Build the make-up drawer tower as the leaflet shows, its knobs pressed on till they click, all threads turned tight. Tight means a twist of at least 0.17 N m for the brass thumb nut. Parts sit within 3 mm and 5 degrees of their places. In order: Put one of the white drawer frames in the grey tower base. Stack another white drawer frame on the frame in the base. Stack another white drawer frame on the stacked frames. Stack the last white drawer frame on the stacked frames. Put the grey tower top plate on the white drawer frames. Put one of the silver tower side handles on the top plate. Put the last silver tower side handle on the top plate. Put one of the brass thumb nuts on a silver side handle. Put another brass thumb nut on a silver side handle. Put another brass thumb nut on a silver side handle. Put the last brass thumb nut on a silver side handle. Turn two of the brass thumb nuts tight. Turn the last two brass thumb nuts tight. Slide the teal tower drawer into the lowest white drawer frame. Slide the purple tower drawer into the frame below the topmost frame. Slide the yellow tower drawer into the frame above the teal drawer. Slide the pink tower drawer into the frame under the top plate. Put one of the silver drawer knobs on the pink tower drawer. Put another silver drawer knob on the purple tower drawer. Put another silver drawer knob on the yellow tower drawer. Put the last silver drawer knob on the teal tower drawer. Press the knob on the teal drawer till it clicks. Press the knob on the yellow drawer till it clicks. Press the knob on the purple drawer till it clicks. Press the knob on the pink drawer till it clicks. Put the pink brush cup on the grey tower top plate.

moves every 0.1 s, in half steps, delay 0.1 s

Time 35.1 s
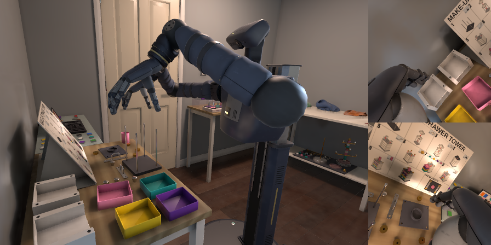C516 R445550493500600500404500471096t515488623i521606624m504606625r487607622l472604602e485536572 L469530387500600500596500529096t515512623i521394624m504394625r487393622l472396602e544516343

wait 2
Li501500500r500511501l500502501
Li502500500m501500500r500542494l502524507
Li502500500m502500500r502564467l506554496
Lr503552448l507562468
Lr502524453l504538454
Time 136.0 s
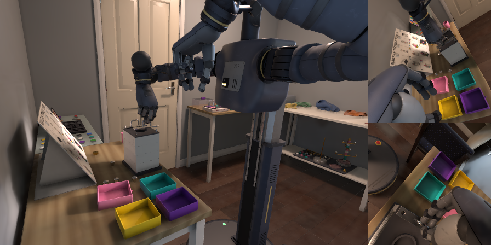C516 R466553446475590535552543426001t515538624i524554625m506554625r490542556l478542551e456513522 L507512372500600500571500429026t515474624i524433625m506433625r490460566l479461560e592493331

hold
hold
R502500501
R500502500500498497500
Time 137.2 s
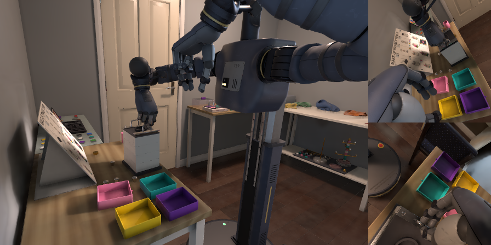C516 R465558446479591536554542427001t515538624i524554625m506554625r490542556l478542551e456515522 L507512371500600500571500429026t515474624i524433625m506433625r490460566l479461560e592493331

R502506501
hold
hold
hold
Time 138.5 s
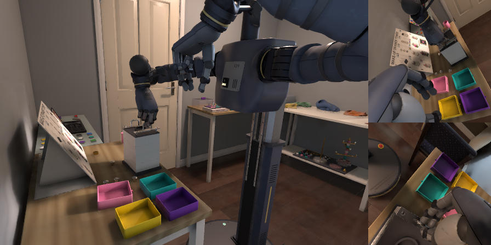C516 R466555446479591536554542427001t515538624i523554625m506554625r490542556l478542551e456514522 L507512371500600500571500429026t515474624i524433625m506433625r490460566l479461560e592493331

R498500499501500498500
R497500498504500495500
R497502498505500494500
R497502498506500492500
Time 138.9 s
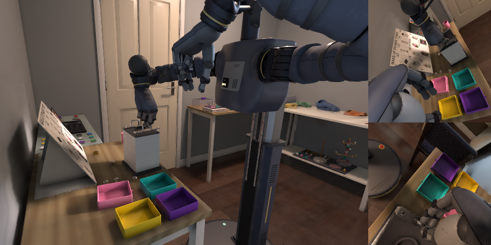C516 R465555446480591537555542427001t515538624i523554625m506554625r490543556l478542551e456514521 L507512371500600500571500429026t515474624i524433625m506433625r490460566l479461560e592493331

R497504498509500492500
R497502498509500492500
R497502498505500494500
R498502499502500497500
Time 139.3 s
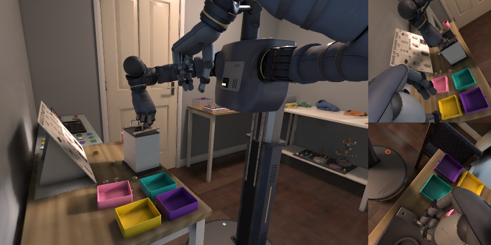C516 R465556445485589542557543430001t515538624i523554625m506554625r490543556l478542551e456515518 L507512371500600500571500429026t515474624i524433625m506433625r490460566l479461560e592493331

hold
hold
hold
hold
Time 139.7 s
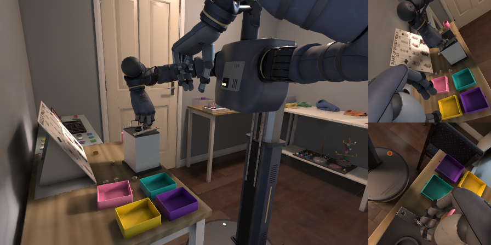C516 R465556445486589543558543430001t515538624i523554625m506554625r490543556l478542551e456515517 L507512371500600500571500429026t515474624i524433625m506433625r490460566l479461560e592493331

hold
R500500500501500498500
hold
R503504500501500498500
R502510501
R502514501
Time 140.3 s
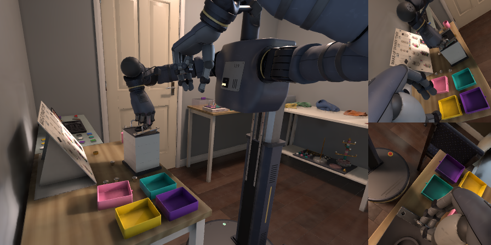C516 R465557445487589544558542431001t515538624i523554625m506554625r490543556l478542551e456515517 L507512371500600500571500429026t515474624i524433625m506433625r490460566l479461560e592493331

R500516500
R500514500
R500512500
hold
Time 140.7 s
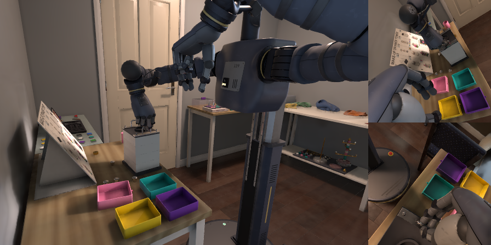C516 R465559445487589544558543431001t515537624i523553625m506553625r490543556l478542551e457516517 L507512371500600500571500429026t515474624i524433625m506433625r490460566l479461560e592493331

Rt501518494m500495498
hold
hold
R497506500501500498500
R497504500i499493497
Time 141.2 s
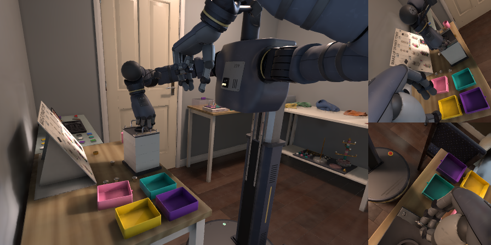C516 R465560445487589544558543431001t515536625i523553625m506552624r490543556l478542551e457517517 L507512371500600500571500429026t515474624i524433625m506433625r490460566l479461560e592493331

R500500500502500497500
R500498500504502495500
R500500500504502495500
R500502500502500497500
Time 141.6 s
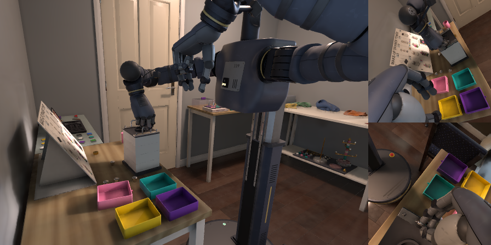C516 R465560445490588546558543431001t515537625i524553625m506553625r490543556l478542551e457516516 L507512371500600500571500429026t515474624i524433625m506433625r490460566l479461560e592493331

R500504500
R500508500501500498500
hold
hold
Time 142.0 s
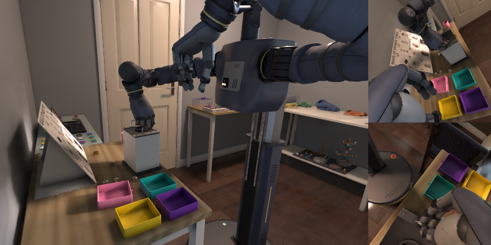C516 R465560445491588547559542431001t515537625i524553625m506552624r490543556l478542551e457517515 L507512371500600500571500429026t515474624i524433625m506433625r490460566l479461560e592493331

Rt500519493i498493498m500497499
hold
Rt500514495i498495498m500498499
Rt501500500i500498499m500499499
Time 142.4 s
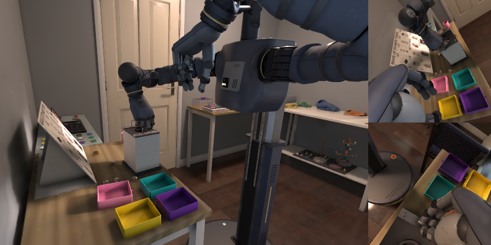C516 R465561445492588547559542431000t515542623i524553625m506552624r490543556l478542551e457517515 L507512371500600500571500429026t515474624i524433625m506433625r490460566l479461560e592493331

Rt501493502i501501500m500501500
Rt500490502i501505500m500505500r500500501l500500501
Rt500491501i500506500m500507500
Rt500493500i501509500m500509500r500499502l501498502
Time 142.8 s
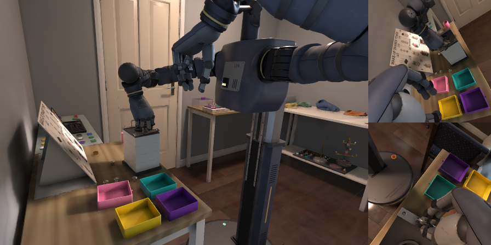C516 R465561445491588547559542431000t516538624i524553625m507553624r490543556l478542551e457517515 L507512371500600500571500429026t515474624i524433625m506433625r490460566l479461560e592493331

Ri500506501m500506501r500497504l500499502
Rt500498500r500498506l501498505
R500496500t500496500i499504501m500504501r500500504l500499503
R497476500497502500500t500492500i499508500m500509500r500500503
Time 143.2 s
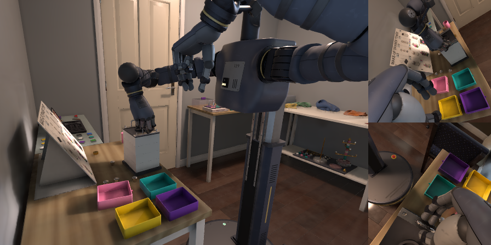C516 R465561445491588547559542431015t515531624i524562625m507562625r490540560l478541554e457517515 L507512371500600500571500429026t515474624i524433625m506433625r490460566l479461560e592493331

R494458498497506500500r500500502l500500502
R485466493493518502500
R478486490491528505500r500500502
R472496488489532507500r500500502l500500502
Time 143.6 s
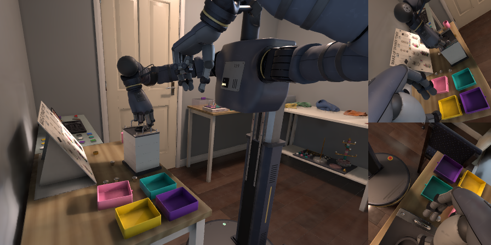C516 R464555444493589545555541427031t515524624i523569625m507570625r490540564l478540557e456515516 L507512371500600500571500429026t515474624i524433625m506433625r490460566l479461560e592493331

R470498486488534506500e500494523
R470500486487534507500
R472500488487534507500l501499501
R473500489488534506500
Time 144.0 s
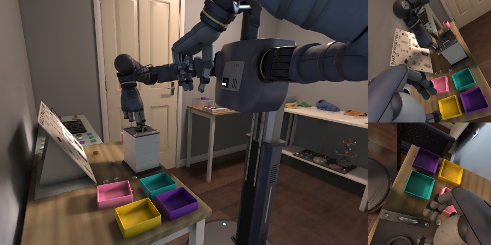C516 R457554441499593538533536413032t515523624i523570625m507570625r490540566l478540559e456514520 L507512371500600500571500429026t515474624i524433625m506433625r490460566l479461560e592493331

R471498492488534506500
R470500502487534507500
R469500513487534507500
R468500528487534507500
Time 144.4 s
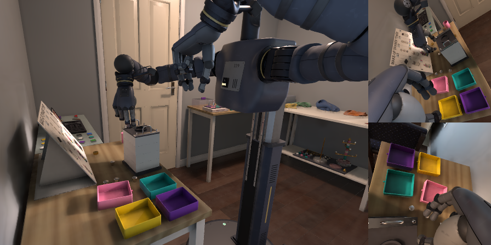C516 R451554439504596529508528404032t515523624i523570625m507570625r490540566l479539560e457515525 L507512371500600500571500429026t515474624i524433625m506433625r490460566l479461560e592493331

R465498541489534507500
R465500554489534507500
R463500562487534507500
R461500568487534507500
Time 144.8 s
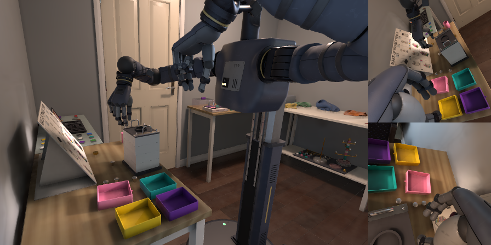C516 R444554447505598519482520404032t515523624i523570625m507570625r490540566l479539560e460516538 L507512371500600500571500429026t515474624i524433625m506433625r490460566l479461560e592493331

R461500571488534506500
R464500571488532506500
R465504569489532507500
R472514564491530505500e537486566
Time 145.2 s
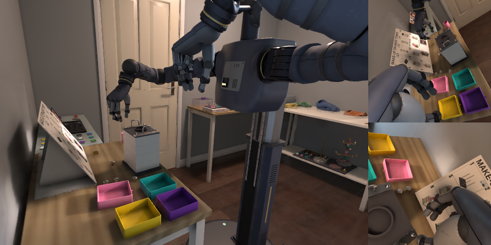C516 R436554461503600509458509410032t515523624i523570625m507570625r490540566l479539560e467515555 L507512371500600500571500429026t515474624i524433625m506433625r490460566l479461560e592493331

R482526557492524504500
R493542551492518504500
R505556542495514503500
R518572535496510502500
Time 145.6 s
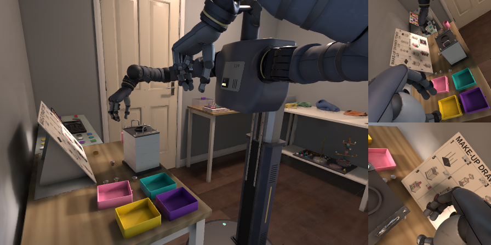C516 R432560474501600501442502419032t515523624i523570625m507570625r490540566l479539560e475514567 L507512371500600500571500429026t515474624i524433625m506433625r490460566l479461560e592493331

R529584528
R534594525500502500500
R535596520
R533588519
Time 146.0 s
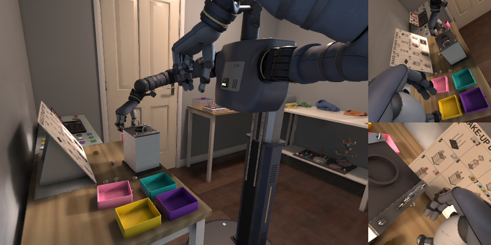C516 R437577480500600500438500421032t515523624i523570625m507570625r490540566l479539560e481516573 L507512371500600500571500429026t515474624i524433625m506433625r490460566l479461560e592493331

R529572515
R520550511
R513530506
R506514502
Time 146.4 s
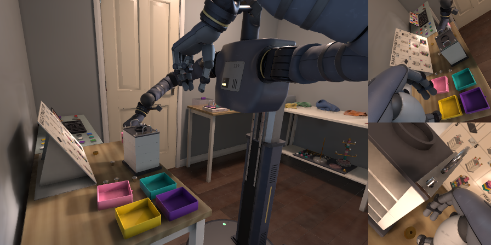C516 R443592483500600500438500421032t515523624i523570625m507570625r490540566l479539560e484520575 L507512371500600500571500429026t515474624i524433625m506433625r490460566l479461560e592493331

hold
hold
hold
R500512500
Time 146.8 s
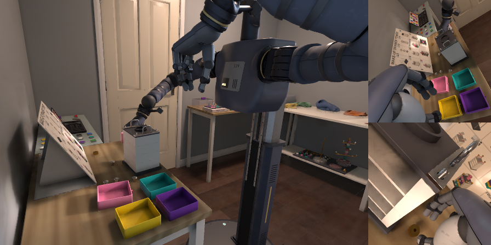C516 R444594484500600500438500422032t515523624i523570625m507570625r490540566l479539560e484521575 L507512371500600500571500429026t515474624i524433625m506433625r490460566l479461560e592493331

R500526500
R500542500
R500548500
R500542500
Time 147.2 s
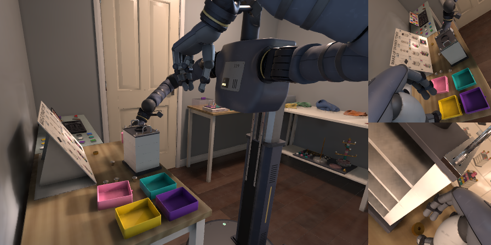C516 R444601484500600500438500421032t515523624i523570625m507570625r490540566l479539560e484523574 L507512371500600500571500429026t515474624i524433625m506433625r490460566l479461560e592493331

R500530500
R500520500
R500512500
hold
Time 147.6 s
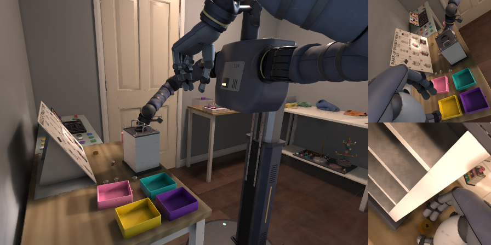C516 R444607483500600500438500421032t515523624i523570625m507570625r490540566l479539560e484527572 L507512371500600500571500429026t515474624i524433625m506433625r490460566l479461560e592493331

R500502500
Rt500504500i500496500m500496500
Rt500505500i500495500
Ri500495500m500496500
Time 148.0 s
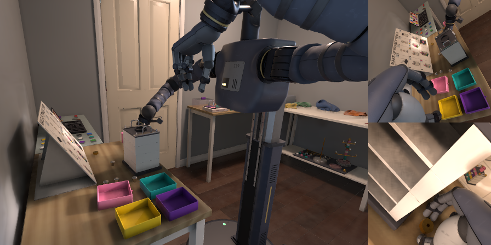C516 R443607483500600500438500421028t515525624i523568625m507569625r490540566l479539560e484527572 L507512371500600500571500429026t515474624i524433625m506433625r490460566l479461560e592493331

Rt500504500i500495500m500496500
Rt500504500i500495500m500496500
Rt500504500i500495500m500496500
Rt500499500i500500499m500495500
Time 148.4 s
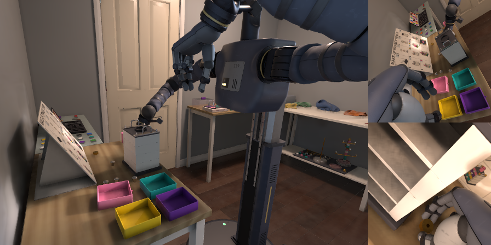C516 R443607483500600500438500421020t515529625i524563626m507564625r490540566l479539560e484527572 L507512371500600500571500429026t515474624i524433625m506433625r490460566l479461560e592493331

Rt500507498i500496499m500498499l500500499
Rt501516495i499493497m499495497r500500497l500500498
Rt501519494i499492498m499494497l501500497
Rt501514496i499493498m500495498
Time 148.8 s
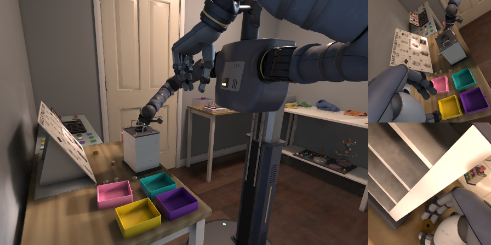C516 R443607483500600500438500421017t515530624i524562625m506563625r491540564l479539558e484527572 L507512371500600500571500429026t515474624i524433625m506433625r490460566l479461560e592493331

Rm500494498r500500497l501501497
hold
Rr499500497l500500498
Rr499500497l500500498
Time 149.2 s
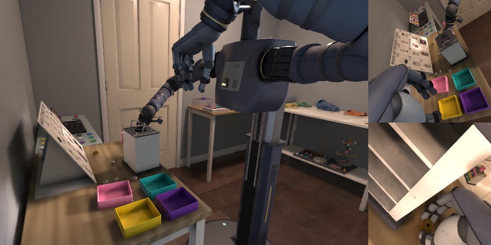C516 R443607483500600500438500422017t515530624i524562625m506563625r491540561l480540555e484527572 L507512371500600500571500429026t515474624i524433625m506433625r490460566l479461560e592493331

R500496500
R500482500i498492498r500501497l500501498
R496464499
R482446488500496500500e484474498
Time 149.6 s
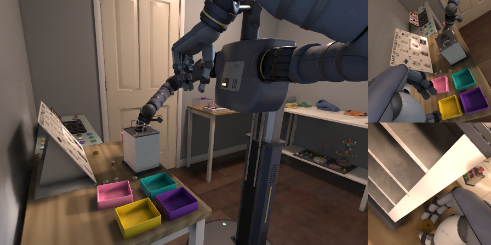C516 R443605483500600500438500422017t515530624i524562626m506563625r490540558l479540553e484527572 L507512371500600500571500429026t515474624i524433625m506433625r490460566l479461560e592493331

R462434474500492500500t502514496r500501499l500501499
R443428462500490500500
R434430455500490500500t502515496m500493497r500501499l500501499
R428430453500488500500i499491497r500501499
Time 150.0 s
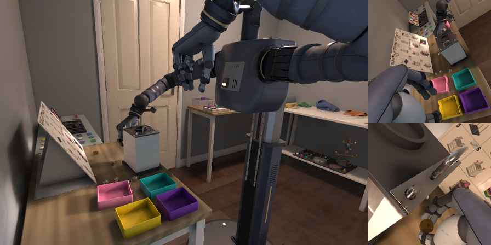C516 R434591478500600500443500418017t515530624i524562626m506563625r490541557l478541552e480522570 L507512371500600500571500429026t515474624i524433625m506433625r490460566l479461560e592493331

R429430454500488500500t502516495
R438432453500486500500r499501499
R451436453500484500500t502518494i498490497m499492497
R472442452500482500500t503519494
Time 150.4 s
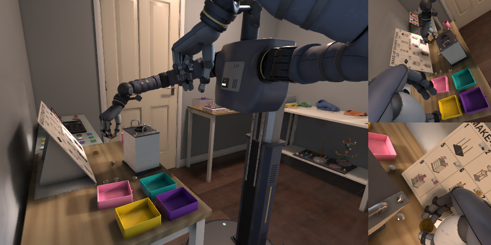C516 R420577468500600500451500413017t515530624i524561626m506563625r490542556l478542551e471521560 L507512371500600500571500429026t515474624i524433625m506433625r490460566l479461560e592493331

R496448453499480502500r500501500
R526456454499474502500i498489496
R552462454500470500500t502519494
R573466453500468500500e490490484
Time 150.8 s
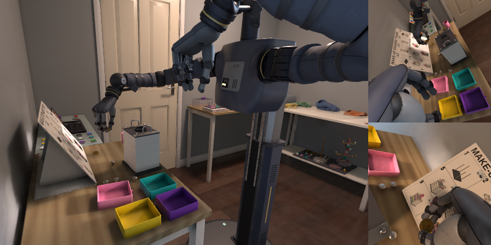C516 R421566458500600500466500406016t516531624i524562626m505563625r490543556l478542551e466519552 L507512371500600500571500429026t515474624i524433625m506433625r490460566l479461560e592493331

R589470453500466500500e492490488
R596474454500464500500
R596474454500464500500
R595474455500466500500
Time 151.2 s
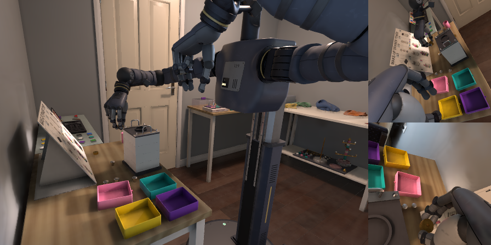C516 R440560448499600500491500400016t516531624i524561625m505562625r490543556l478542551e464518548 L507512371500600500571500429026t515474624i524433625m506433625r490460566l479461560e592493331

R588478458500468500500
R559496471501478498500
R528514487500488497500
R510516497
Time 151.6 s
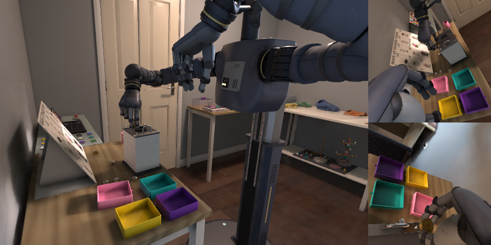C516 R455558440499600500511500401016t516531624i524561625m505562625r490543556l478542551e461518542 L507512371500600500571500429026t515474624i524433625m506433625r490460566l479461560e592493331

hold
hold
R500500500t501519494
hold
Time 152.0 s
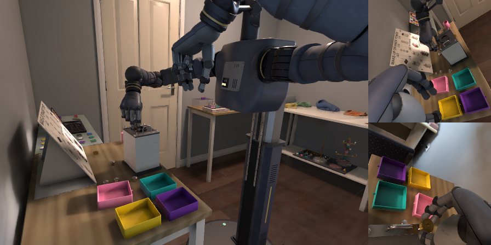C516 R456559440500600500512500401016t516531624i524561625m505562625r490543556l478542551e462519542 L507512371500600500571500429026t515474624i524433625m506433625r490460566l479461560e592493331

hold
R500502500
hold
R502504501
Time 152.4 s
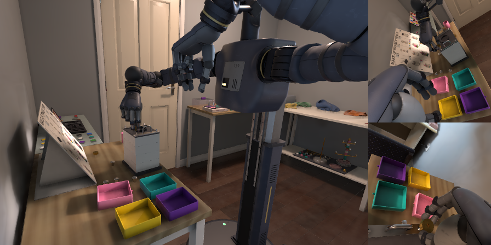C516 R456559440500600500512500401016t515531624i524561625m505563625r490543556l478542551e462519542 L507512371500600500571500429026t515474624i524433625m506433625r490460566l479461560e592493331

R502506501
R502508501
R500510500
R500512500
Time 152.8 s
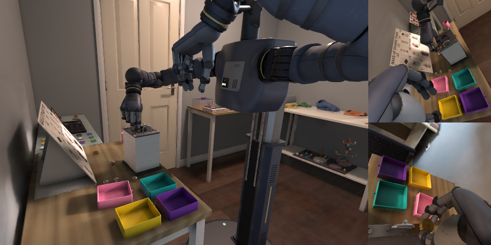C516 R456561440500600500512500401016t515531624i524561625m505563625r490543556l478542551e462520542 L507512371500600500571500429026t515474624i524433625m506433625r490460566l479461560e592493331

R500510500
R500506500
R500504500
hold
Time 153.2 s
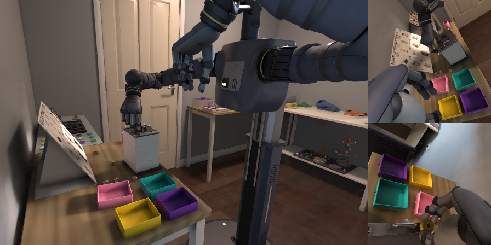C516 R456563440500600500512500401016t515531624i524561625m505563625r490543556l478542551e462521542 L507512371500600500571500429026t515474624i524433625m506433625r490460566l479461560e592493331

hold
Rt501510497i499495498m500496498
Rt501500500i500499500m500499500
Rt500498500i500502500m500502500
Rt500497500i500503500m500503500
Rt500497500i500504500m500504500
Rt500496500i500506500m500505500r500499502l500499501
Rt500498500m500503500r500500504l500500503
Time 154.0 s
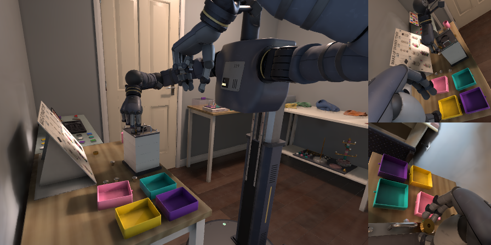C516 R456563440500600500512500401024t515527624i524565625m505566625r490543556l478542551e462521542 L507512371500600500571500429026t515474624i524433625m506433625r490460566l479461560e592493331

Rm501501500r500499504l500499503
R500480500t500498500i500502500m501502500r500497504l501498506
R500446500r500497504
R499420507r500499504l500500503e490462503
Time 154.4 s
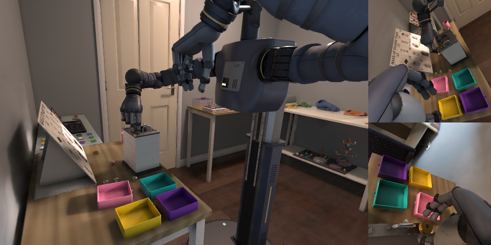C516 R456560440500600500512500401030t515524624i524569625m506569625r490541561l478540556e462521542 L507512371500600500571500429026t515474624i524433625m506433625r490460566l479461560e592493331

R498414519r500501503l500500502e493456509
R492432542r500500502e503464531
R487462571r500500502e519478559
R481484595l501500501e535486582
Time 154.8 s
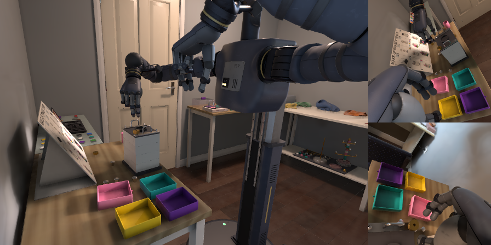C516 R455545446500600500512500401032t515523624i524570625m506571625r490540565l478539559e461513545 L507512371500600500571500429026t515474624i524433625m506433625r490460566l479461560e592493331

R478496608e546486590
R479504609e551482587
R480512602
R483524592
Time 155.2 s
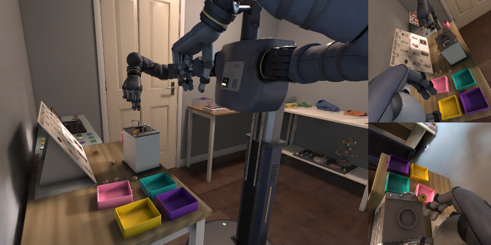C516 R451544468500600499512499401032t515523624i524570625m506571625r490540566l479539560e470509563 L507512372500600500571500429026t515474624i524433625m506433625r490460566l479461560e592493331

R485540580
R486560568
R488576557
R490590548
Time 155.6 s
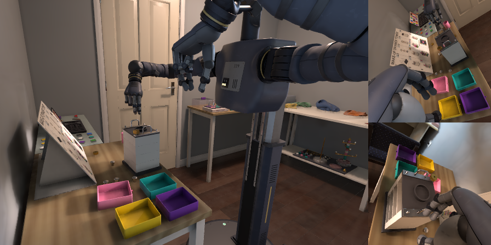C516 R448554485500600499512499401032t515523624i524570625m506571625r490540566l479539560e481508575 L507512371500600500571500429026t515474624i524433625m506433625r490460566l479461560e592493331

R492600542
R493604538
R493606538
R493598535
